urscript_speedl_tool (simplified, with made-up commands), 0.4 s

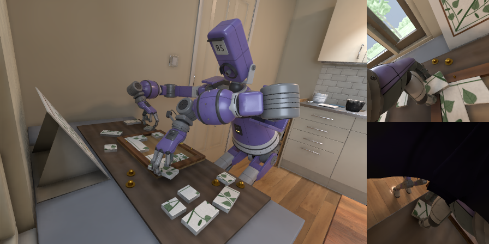R -163 339 978, 0 100 0, 92 0 -39, 56, tips 15 11 124, 24 82 125, 6 83 125, -10 40 66. L -32 336 531, -1 100 0, 50 1 86, 52, tips 15 -13 125, 24 -80 125, 6 -81 125, -10 -40 66. Base. Camera 383, 3 30 95, 99 -11 0

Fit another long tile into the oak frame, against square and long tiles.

right: speedl(in_tool([0.000, 0.000, 0.000, 0.00, 0.00, 0.00]), a=5)
right: rq_move(106)
right: set_thumb([0.000, 0.000, 0.000])
right: set_index([0.000, 0.000, 0.000])
right: set_middle([0.000, 0.000, 0.000])
right: set_ring([0.000, 0.000, 0.000])
left: speedl(in_tool([0.000, 0.000, 0.001, 0.00, 0.00, 0.00]), a=5)
left: rq_move(155)
left: set_thumb([0.000, -0.025, 0.000])
left: set_index([0.000, 0.021, 0.000])
left: set_middle([0.000, 0.022, 0.000])
left: set_ring([0.000, 0.000, 0.000])
set_base([0.000, 0.000, 0.000])
